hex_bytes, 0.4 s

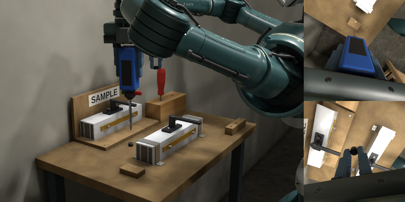R 14 260 1274, 0 100 7, 100 0 1, 15. L -56 211 946, 1 100 0, 97 -1 -25, 42. Base. Camera 497, 0 29 96, 100 0 0

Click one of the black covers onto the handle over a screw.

31D9418AC79B810CB6FFF800800800800800800B5E800800800
